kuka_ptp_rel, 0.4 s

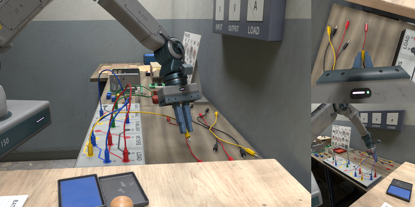R joints 2 45 17 93 -54 47 -75, 664 12 60, 24 -37 -90, -83 -55 0, 10. Torso joints 536. Base. Camera 695 -800 354, -13 96 -26, 99 14 -1

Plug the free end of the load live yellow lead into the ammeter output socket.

PTP_REL {A1 18.59, A2 3.65, A3 19.16, A4 -6.20, A5 23.52, A6 13.55, A7 -33.22}
GRIP(0.0)
